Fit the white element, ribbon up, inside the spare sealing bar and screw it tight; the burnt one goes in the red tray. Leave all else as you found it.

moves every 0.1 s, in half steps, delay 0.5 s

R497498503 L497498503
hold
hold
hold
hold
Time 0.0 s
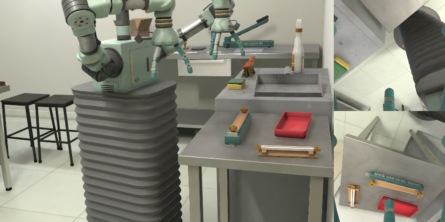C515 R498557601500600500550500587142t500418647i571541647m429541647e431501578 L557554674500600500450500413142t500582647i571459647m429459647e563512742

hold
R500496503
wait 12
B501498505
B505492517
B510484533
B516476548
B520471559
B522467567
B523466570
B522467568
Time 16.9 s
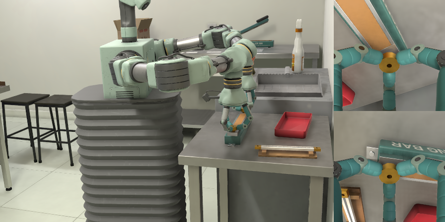C515 R552608582500600500554500584021t500481631i516509632m484509632e501547534 L572608640500600500402500519020t500518632i516491632m484491632e560540709

R496496501500352500500e503478506 L497496503500354500500
R496496501500352500500 L497496503500354500500
R496496501500352500500 L497496503500354500500
R497496500501352499500 L497496503501354499500e501530499
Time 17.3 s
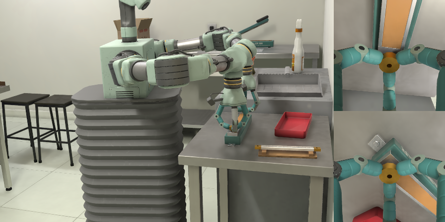C515 R552608582500600500485500599021t500482631i517509632m485509632e501545534 L572608640500600500414500450020t500518632i516491632m484491632e560543709

R497496500501352499500 L497496503501354499500
R497496500500352500500 L497496503500354500500
R497496500500352500500e503478506 L497496503500354500500
R497496500500352500500 L497496503500354500500e502538493
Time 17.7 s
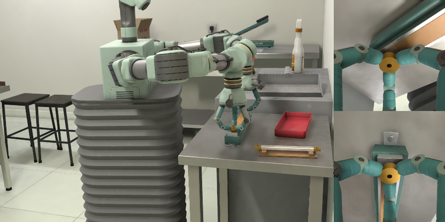C515 R552608583500600500412500548021t500482631i517509632m485509632e501542535 L572608639500600500486500401020t500518632i516491632m484491632e561547709

R497496500500352500500 L497496503500354500500
R499496501500352500500 L497498503500354500500
R499496501500352500500 L497498503500354500500
R499496501500352500500 L497498503500354500500
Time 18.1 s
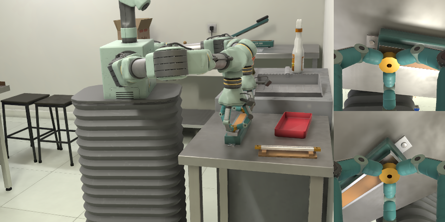C515 R552608583500600500405500470021t500482631i517509632m485509632e501539535 L572608639500600500561500421020t500518632i516491632m484491632e561551709

R499496501500352500500 L497498503500354500500
R499496501500352500500 L497498503500354500500
R499496501500352500500 L497498503500354500500e499514493
R499496501500352500500 L497498503500354500500e500500494
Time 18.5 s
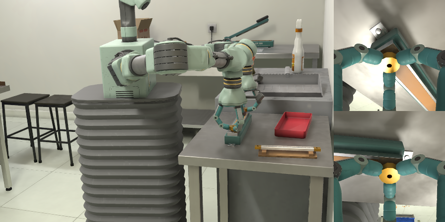C515 R552608582500600500447500415021t500482631i517509632m485509632e501536536 L572608639500600500598500478020t500518632i516491632m484491632e561557709

R499496501500352500500 L497498503500354500500
R500496503500352500500i473487477m523485477e506484509 L497498503500354500500e499502496
R500496503500352500500 L497498503500354500500e499504496
R499496504500352500500 L497498503500354500500
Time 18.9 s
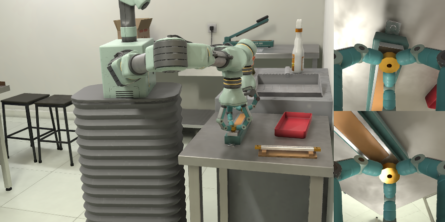C515 R552608582500600500534500406021t500482631i517509632m485509632e501534536 L572607639500600500578500563020t500518632i516491632m484491632e561562708

R497496503500358500500 L497498503500362500500
R497496503499396499500 L497498503500398500500
R497496503500440500500 L497498503500440500500
hold
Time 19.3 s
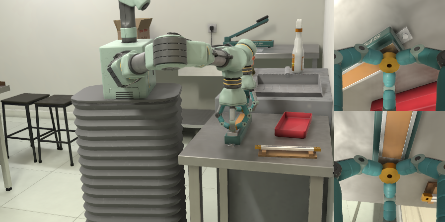C515 R552608582500600500587500451021t500482631i517509632m485509632e501532537 L572607639500600500519500598020t500518632i516491632m484491632e561562708

Li473513476
hold
hold
R497498503499504499500t500514491i478490483m519487483 L497500503500504500500t500486490i478510483m521512483
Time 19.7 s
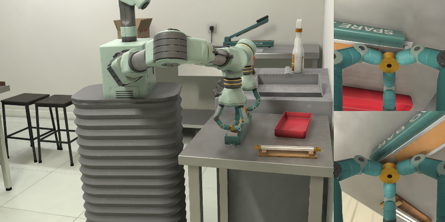C515 R552607582500600500599500513021t500482631i517509632m485509632e501530538 L572607640500600500457500590020t500518632i516491632m484491632e561564707

R497500503499510499500t500505497i491496495m507495495 L497500503500512500500t500495497i492504496m508505496
R497500503499534499500t500499500i500500501m499500500 L497502503500534500500t500501500i501500500m500500501
R497500503500562500500t500498500i502501500m498501500 L497502503500562500500t500502500i502499500m499499500
R497500503500594500500t500496500i503502500m498502500 L497500503500594500500t500504500i503499500m498498500
R497500503500620500500t500496500i503502500m497502500 L497500503500618500500t500504500i503498500m497498500
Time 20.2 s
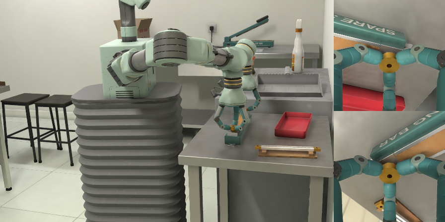C515 R552607582500600500599500515021t500482632i517509632m485509632e501530538 L572607640500600500456500590020t500518632i516491632m484491632e561564707

R499500501500636500500i503502500 L497500503500634500500t500505500i504498500m496497500
R499498501500644500500e503512500 L497498503500640500500t500502500m496497500
R499496501500646500500i501501500m498500500 L497496503500642500500t500501501m498499500
R497496503500648500500 L497496503500642500500
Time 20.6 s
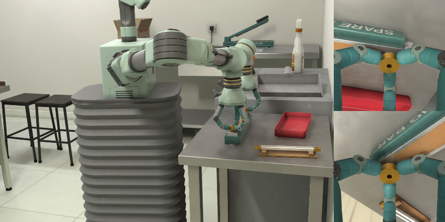C515 R552608582500600500600500494024t500480632i518509632m483511632e501531537 L572608640500600500475500597024t500520632i517490632m483490633e561562708

R497496503500648500500t500499501 L500496503500642500500
R497496503500648500500 L500496503500642500500
R499498501500648500500 L500496503500642500500
R497498503500648500500 L497496503500642500500
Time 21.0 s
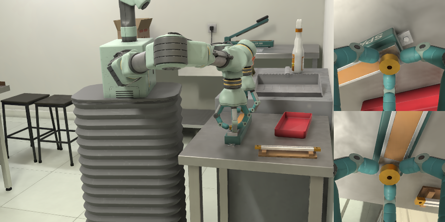C515 R552608582500600500571500429031t500476632i521511632m481512632e501533537 L572608640500600500544500590033t500524632i521488632m479488632e561557709

R499496501500648500500m499500500e504512499 L497496503500642500500
R497496503500648500500 L497498503500642500500
R497496503500648500500 L497498503500642500500
R497498503500648500500 L497498503500642500500
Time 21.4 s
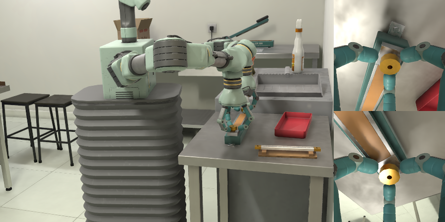C515 R552608582500600500498500400032t500475633i521512632m480512632e501536536 L572608640500600500595500533033t500525633i521488632m478488633e561551709

R499498501500648500500 L497498503500642500500e497484494
R499498501500648500500 L499496501500644500500
R499498501499646501500 L499498501500644500500
R497496503499646501500e507512502 L499496501500642500500
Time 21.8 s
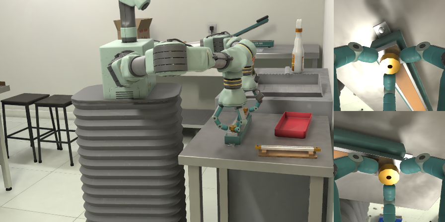C515 R552608582500600501420500440033t500475633i521512632m479512632e501538535 L572608640500600500586500448033t500525633i522488632m478488633e561546709

R499496504500646500500 L497498503500642500500
R499496504500648500500 L497498503500642500500
R497498503500648500500 L497496503500644500500
R497498503500648500500 L497496503500644500500
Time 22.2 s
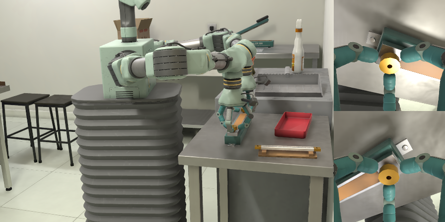C515 R552608582500600500401500517033t500475633i521512632m479512632e501541535 L572608640500600500524500403033t500525633i522488632m478488633e560543709

R499498501500648500500 L497498503500642500500
R499496501500648500500e504512501 L497498503500642500500
R499496501500648500500 L497498503500642500500
R497496503500648500500 L497498503500642500500
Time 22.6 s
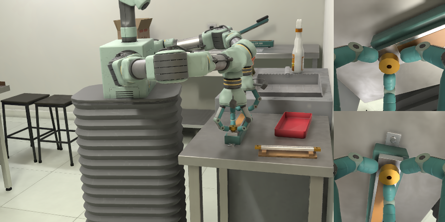C515 R552608582500600500435500576033t500475633i521512632m479512632e501544534 L572608640500600500458501409033t500525633i522488632m478488633e560539708

R497496503500648500500 L499496501500644500500
R497498503500640500500 L499496501500636500500
R499498501500602500500 L499498501500600500500
R499498501500560500500
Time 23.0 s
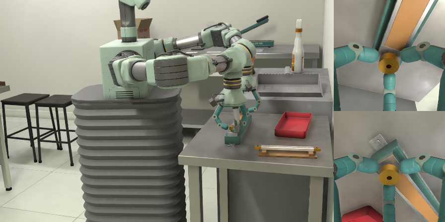C515 R552608582500600500511500599033t500475633i521512632m479512632e501546534 L572608640501600500406501465033t500525633i522488632m478488633e559536708

L497498503500524500500
hold
hold
hold
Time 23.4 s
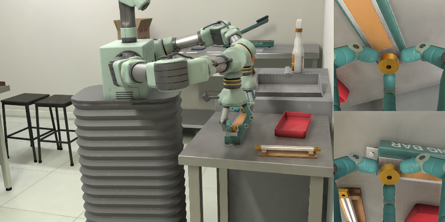C515 R552608582500600500578500563033t500475633i521512632m479512632e501549534 L572608639500600500408501540033t500525633i522488632m478488633e558534708

R497496503500496500500t500505500i497499500m503498500 L497496503500496500500t500495500i497502500m504502500
R497496503500488500500i496498500m504498500 L500496503500488500500t500494500i496502500
R499496501500466500500t500505500m504498500 L500496503500466500500m504502500e504516499
R499498501500438500500t500504500i496498500m504498500 L499498501500438500500t500496500i496502500m504502500
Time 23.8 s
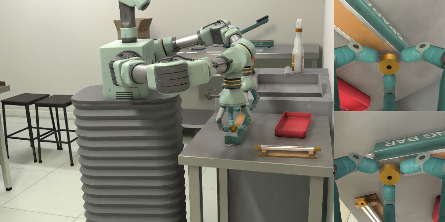C515 R552608582500600500588500548033t500475633i521512632m479512632e501550534 L572608639500600500416500554033t500525633i522488632m478488633e558534708

R500498503500406500500t500503500i500500501m504498500 L497498503500408500500t500502499i496502500m504503500
R499498504500380500500t500500498i497498498m503499498 L497498503500384500500t500501499i499500499m501501499
R497498503499364499500t500504496i492495494m508496494 L497498503500368500500t500496497i494503496m506504496
R497498503499356499500t500509493i487492490m513493490e501476504 L497498503500362500500t500490495i488506492m512507491
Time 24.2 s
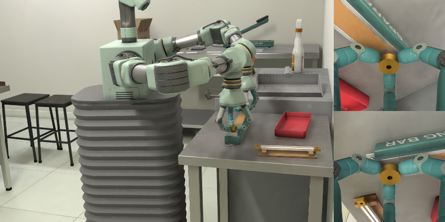C515 R552608582500600500585500553025t500480633i518510632m482510632e501549534 L572608640500600500413500549025t500520633i519489632m482489633e558534708

R497496503499352499500t500510494i485491490m515492490 L497498503500358500500t500488493i484508489m515509488
R497494503500352500500i486492491 L497496503500358500500
R497494503500352500500m514493491 L497496503500358500500m514509490
R497494503500352500500 L497496503499358499500t500491494
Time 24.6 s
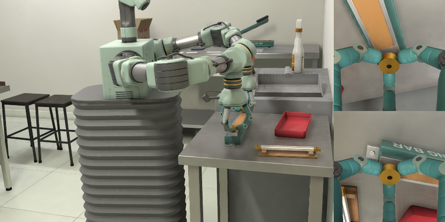C515 R552608582500600500542500591023t500481632i517510632m483509632e501548534 L572608640500600500400500495024t500520632i518491632m483490633e559537708

R497496503500352500500 L497496503499358499500
R497496503500352500500 L497496503501358499500
R499496501500352500500 L497496503500358500500
R499496501499352499500e503478506 L497496503500358500500e506526497
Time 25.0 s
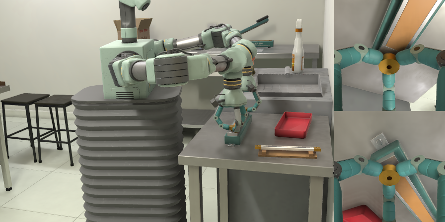C515 R552608582500600500464500593020t500482631i516509631m484509631e501544534 L572608639500600500432500427020t500518631i516492631m485490631e559539708

R497496503499352499500 L497496503500358500500
R497496503500352500500 L497496503500358500500
R497496503500352500500 L497496503500358500500
R499496501500352500500 L497496503500358500500
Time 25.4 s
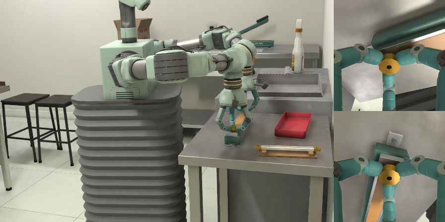C515 R552608582500600500408500538020t500482631i516509631m484509631e501542535 L572608639500600500502500400020t500518631i516492631m485490631e560541709

R499496501500352500500 L497496503500358500500
R499496501500352500500 L497496503500358500500e503534497
R499496501500352500500 L497496503500358500500
R497496503500352500500 L497496503500358500500
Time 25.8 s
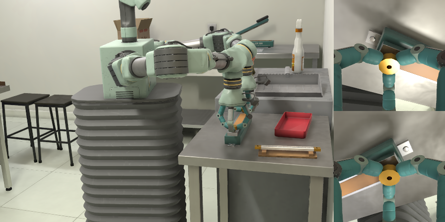C515 R552608582500600500409500460020t500482631i516509631m484509631e501539536 L572608639500600500572500430020t500518631i516492631m485490631e561545709

R497496503500352500500e504482507 L497496503500358500500
R497496503500352500500 L497496503500358500500
R499496501500352500500 L497496503500358500500
R497496503500352500500 L497496503500358500500
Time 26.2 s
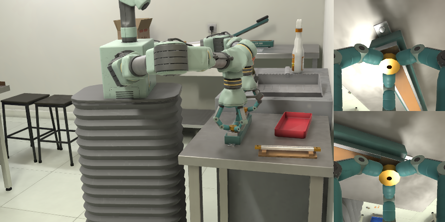C515 R552608582500600500466500406020t500482631i516509631m484509631e501536536 L572608639500600500600500500020t500518631i516492631m485491631e561550709

R499496501500352500500 L497496503500358500500
R497496503500352500500 L497496503500358500500
R497496503500352500500e506484509 L497496503500358500500
R497496503500360500500 L497498503500366500500t500490494i485506490
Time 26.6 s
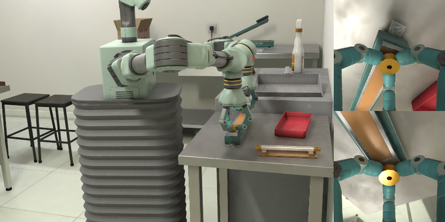C515 R552608582500600500553500415020t500482631i516509631m484509631e501534537 L572608639500600500564500577020t500518631i516492631m485491631e561554709

R499496501500398500500 L497496503500402500500e497530489
R497496503500440500500 L497498503500442500500
Rt500507496i489493493m512494492 L497496503500476500500
Rt500505497i492494494m509495494
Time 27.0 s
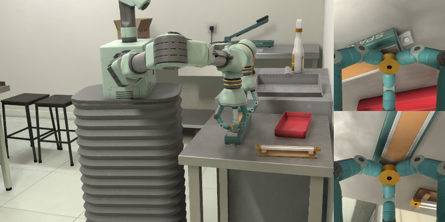C515 R552608582500600500598500480020t500482631i516509631m484509631e501532537 L572608639500600500492500600020t500518631i516492631m485491631e561559709

hold
Rt500506497
R497496503500502500500t500505498i493496496m507496496 Lt500493496i489505493m510507493
R497496503500504500500t500502499i497499499m503499499 L497496503500504500500t500498499i496502498m504503498
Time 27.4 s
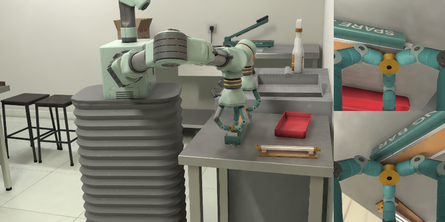C515 R552608582500600500599500515021t500482631i516509631m484509631e501530538 L572608640500600500459500591020t500518631i516491631m485490631e561563708

R497494503500512500500t500499500i501500500m499500500 L497494503500510500500t500501500i501500500m499500500
R497494503500534500500t500498500i502501500m498501500 L497496503500534500500t500502500i501499500m499499500
R497496503500562500500t500497500i502501500m498501500 L497496503500562500500t500503500i502499500m498499500
R497496503500594500500t500497499i502502499m498501499 L497496503500594500500t500503499i502499499m498498499
R499496501500620500500e504508499 L497496503500616500500i502499499
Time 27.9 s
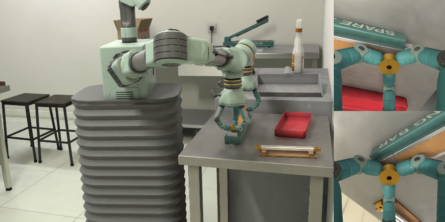C515 R552608582500600500599500515022t500481632i517509631m484509632e501530538 L572608640500600500459500591021t500518631i516491631m484490632e561563708

R499496501500636500500t500499500i501501500 L497496503500632500500
R499498501500644500500m499500500 L499498501500638500500t500501501i501499501m499499501
R499498501500646500500t500499501i501501501m499501501 L499498501500642500500t500501501i501499501m498500501
R499498501500646500500m499501501 L500498503499642501500t500501501i501499501
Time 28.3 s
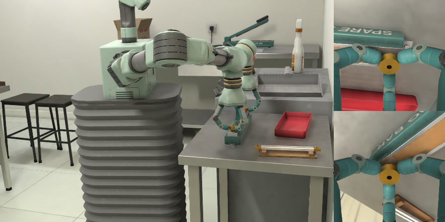C515 R552608582500600500599500487027t500478632i519510632m481510632e501531538 L572608640500600500486500599027t500522631i519490632m481489632e561560708

R497498503500648500500i501501501m499501501 L499496504499642501500t500501501i501499501
R497496503499648501500m499501501 L499496504499642501500e499476501
R497496503499648501500e506512500 L497498503499642499500
R497496503500648500500 L497498503499642499500
